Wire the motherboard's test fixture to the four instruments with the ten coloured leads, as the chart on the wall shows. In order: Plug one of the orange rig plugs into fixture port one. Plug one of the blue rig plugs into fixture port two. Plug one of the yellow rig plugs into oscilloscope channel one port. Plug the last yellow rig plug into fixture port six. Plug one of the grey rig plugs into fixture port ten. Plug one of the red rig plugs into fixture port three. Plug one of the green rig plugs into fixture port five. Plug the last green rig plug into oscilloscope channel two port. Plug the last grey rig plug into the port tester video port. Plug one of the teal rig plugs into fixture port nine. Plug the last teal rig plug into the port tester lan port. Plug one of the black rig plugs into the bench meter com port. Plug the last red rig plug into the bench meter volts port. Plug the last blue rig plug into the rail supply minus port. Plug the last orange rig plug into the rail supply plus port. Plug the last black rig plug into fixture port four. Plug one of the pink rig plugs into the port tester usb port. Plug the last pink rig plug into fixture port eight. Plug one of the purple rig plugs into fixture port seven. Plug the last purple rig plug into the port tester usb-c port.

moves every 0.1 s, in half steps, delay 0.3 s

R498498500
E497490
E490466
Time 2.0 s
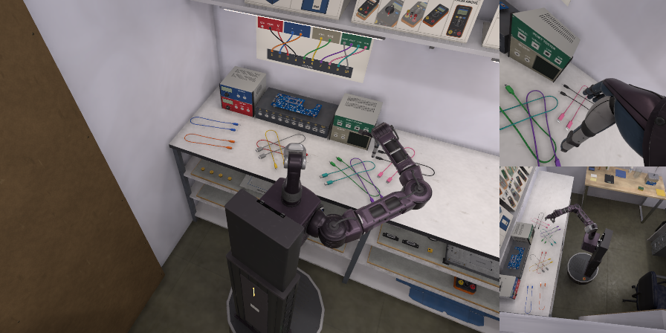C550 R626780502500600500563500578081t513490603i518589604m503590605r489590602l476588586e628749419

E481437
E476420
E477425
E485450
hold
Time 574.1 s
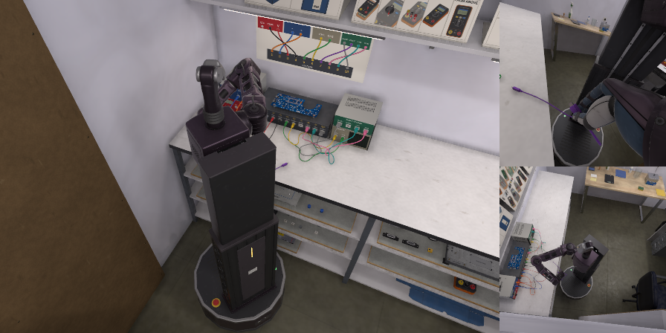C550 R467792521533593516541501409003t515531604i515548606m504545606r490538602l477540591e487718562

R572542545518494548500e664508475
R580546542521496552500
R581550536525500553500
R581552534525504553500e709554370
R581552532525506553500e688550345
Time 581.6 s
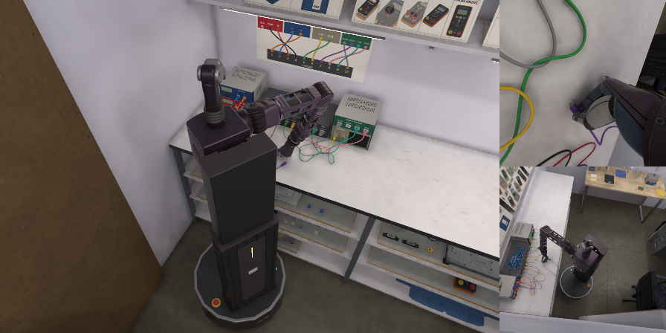C550 R526831552449558563490569429003t515531604i515548606m504545606r490538602l477540591e559724525

hold
hold
hold
hold
hold
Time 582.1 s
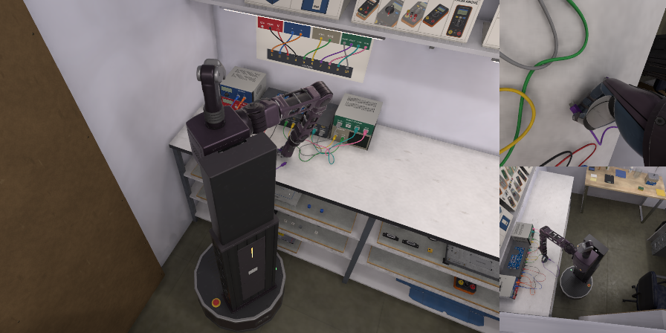C550 R527831552449558564490569429003t514531604i515547606m504545606r490538602l477540591e558724526

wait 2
Rt500515494i502489496m500497498r499506501l498505501
Rt499499499i501503499m499507499r499515501l498512502
Rt498488501i501513500m499514500r499521500l500521501
Rt499486501i500514500m499513500r500515500l500517500
Rt499486501i501515500m500510500r501507499l502511499
Rt500494500i501516500m500510500r501505499l501505499
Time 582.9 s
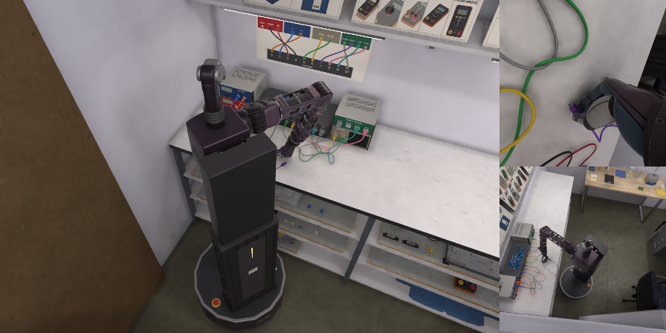C550 R527831552449558564491569429005t514531604i517548606m504548606r489543603l475545592e558724526

Rt500499500i501517501m500511501
Ri501518501m500512501
R499500496i501520501m500512502
Ri502521501m500513502
Ri502523502m500514503
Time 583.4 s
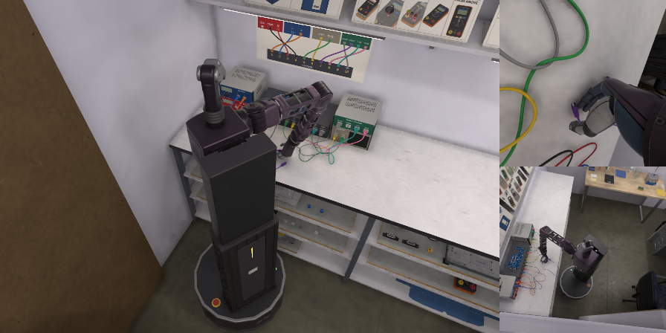C550 R527831552449558564490570429025t513516605i517552603m503555604r490559602l477563592e558724526

R499498494i502524502m500515503
R501498490i502525502m500515503
R502496486i502526502m500515503
R505494479i502527501m500515502
R505490477i502527501
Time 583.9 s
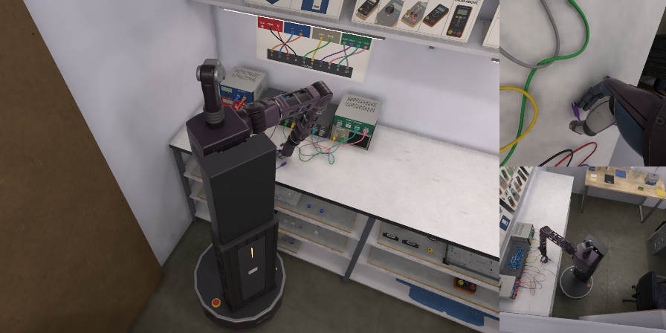C550 R527831552449558563491569429026t513517605i517554603m503557604r490561602l477563592e558724526

R504490481495496495500i502526500
R501488490491494491500i502524499m501507500
R498488498488494487500m501501500
R494488503488494485500i502517499m500493500
R494488503488494485500i502512499m500490499
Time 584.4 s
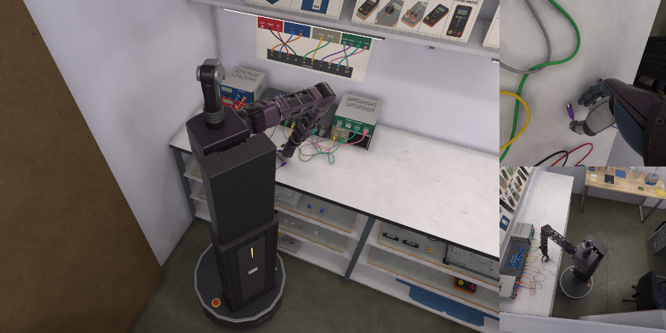C550 R527829549449559563491569428037t513517605i518563606m503570606r490561602l477563592e561722522

R494488501488494485500i502507500m500491499
R494488501488494483500i501502500
R489486506476490473500i499493501
R483484510460484457500i498485501
R480484515448484444500i498485500
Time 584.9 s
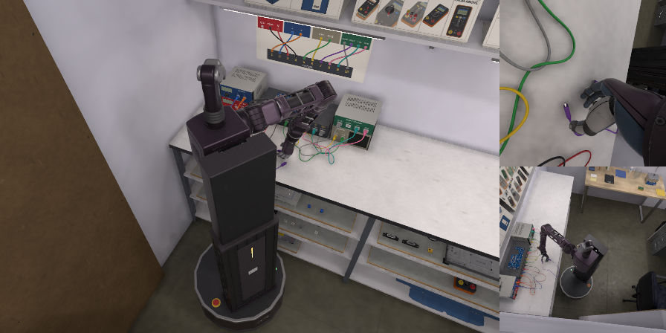C550 R527827548453571553503561421042t513517605i519579605m504564606r490561602l477563592e561720522

R480488519446488440500i499489499
R480492517448492444500
R481496512456494453500
R485500506465498464500
R488504504475500475500e443520546
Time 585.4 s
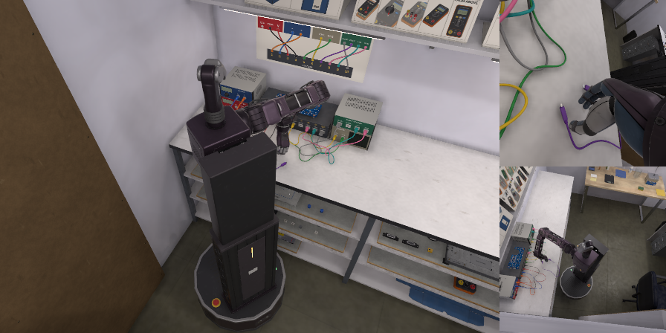C550 R525824549474593526525532409033t513517605i518564606m504562605r490561602l477564592e555726531

R494504501486500484500e456506536
R496500502
hold
hold
hold
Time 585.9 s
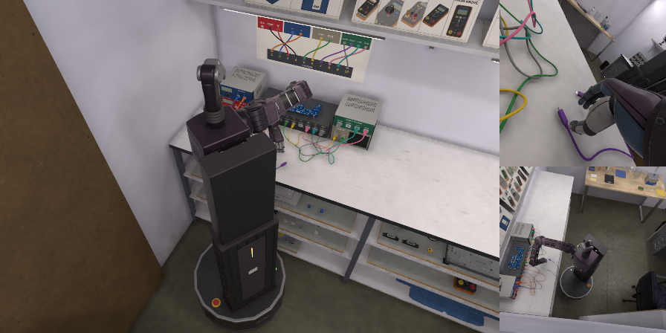C550 R523824551505600494532492406032t513517605i518561605m504562605r490561602l477563592e541734544

hold
R500500498
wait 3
R500500500500508500500t500505500i500495500m500495500r500496500l500496500
R502500504500518500500e497494504
R505502509502528500500t500505500m500495500r500496500l500496500
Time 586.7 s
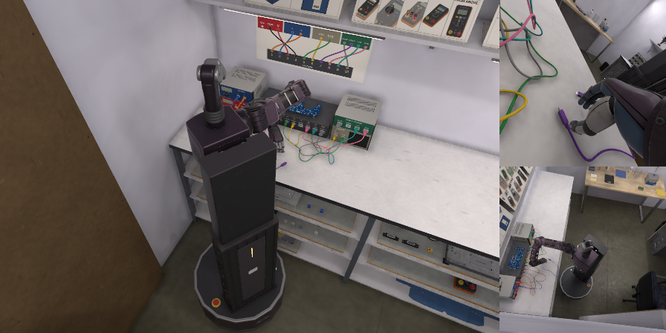C550 R523824551506600493532491406032t513517605i518561605m504562605r490561602l477564592e540734544

R506504515502536500500i500499500m500499500r500497500l500496500
R510506519502544500500t501511497i500495499m500497499
R511508521502550502500t500504499i500498500m500498500
R509508519502546502500t501511497i500494499m500496499
R508510515502538500500t499500500i500499500m500499500
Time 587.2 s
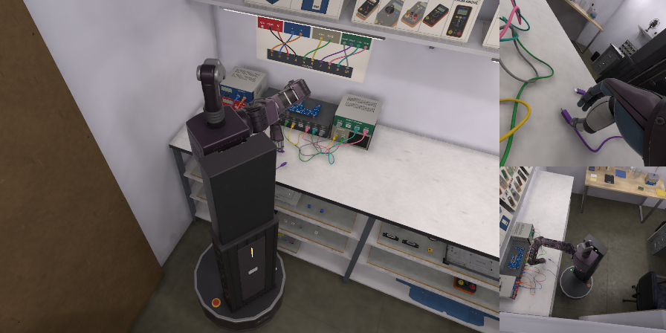C550 R525825553505600492512492401021t513523605i518557605m504557605r490556602l477558592e540733544

R503510510502528500500t499495501i500501500
R502510504500520500500i500503501
R500510500
R500512500500504500500
R498510500
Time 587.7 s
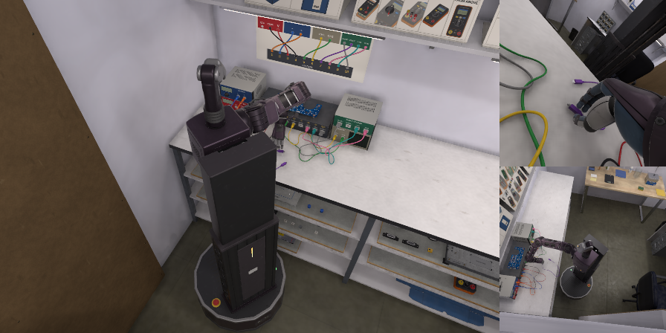C550 R527828557502600493479493402014t513527603i518553605m504554605r490556602l477557592e540735543

R498508498
R497504494
R497502492
R497502490
R497502490m499502501
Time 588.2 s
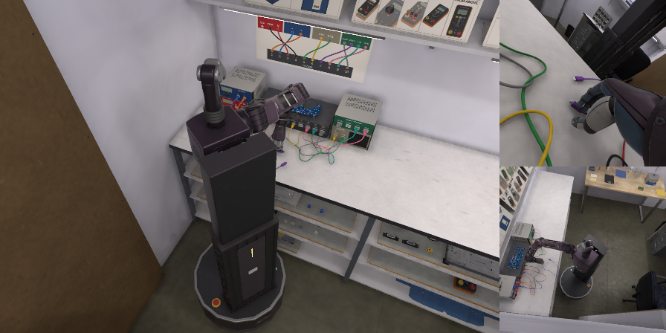C550 R527830557501600492476493403018t512524604i518555605m504554605r490556602l477557592e539738544

R496502488
R496504488
R498504488m500503501
R498506488i500503501m500504502
R499508490m500505502
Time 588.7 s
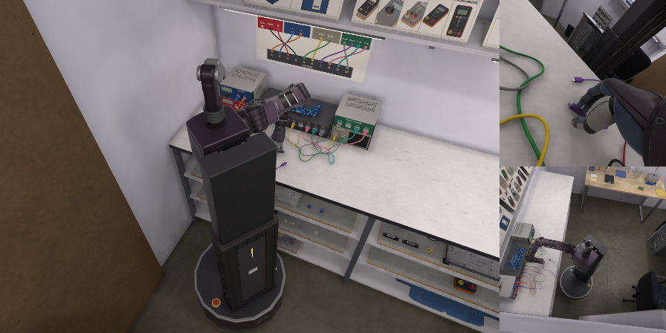C550 R526830556501600492476493403016t512524604i517553605m503553604r490556602l477557592e540737543

R497508492
Rm500507504
Ri500499499
Rm500508505
R500508500m500506504
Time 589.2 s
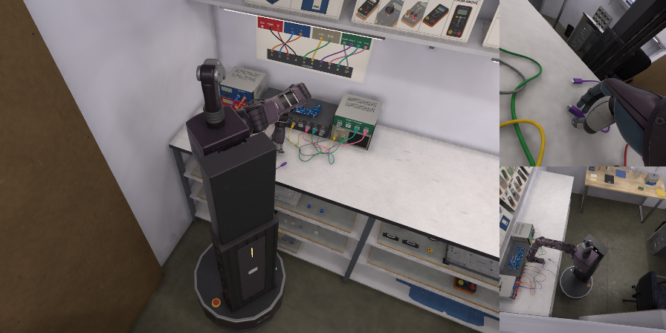C550 R526831554501600492476493403016t512524604i517555606m503551603r490556602l477557592e540737543

Rm500499499
Rm500496498
hold
hold
hold
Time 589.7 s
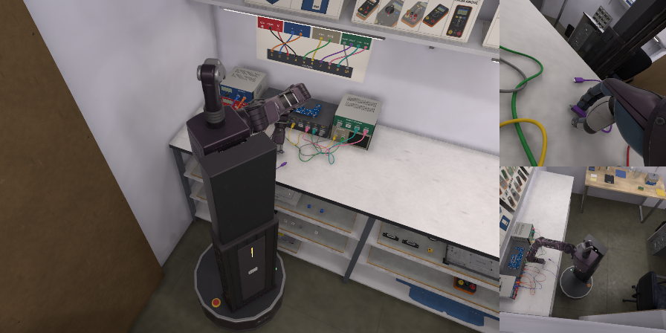C550 R526832554501600492476493403019t512524604i517554605m503558607r490556602l477557592e540737543

R498488500t500502500i500499500m500498499r500496500l500496500
R498478500t501506499i500498500m500497499
R499478504496500501500t500503501i500497501m500496500
R499488508490502501500t501505499i500498500m500498500
R500498512488502502500t501514496i500493498m500496499
